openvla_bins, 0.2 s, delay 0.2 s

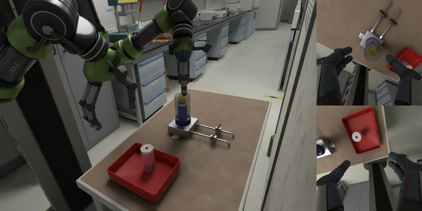R -106 17 461, 9 88 47, -70 39 -60, 89, tips 0 -54 146, 12 53 147, -12 53 147. L 85 -68 625, 9 88 47, -11 47 -87, 78, tips 0 48 146, 12 -47 147, -12 -47 147. Camera 410, -9 -88 -47

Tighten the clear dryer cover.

128 128 128 128 128 128 182 128 128 128 128 128 128 128 128 128 141 115 144 125 104 114 222 128 128 128 128 128 128 128 128 128
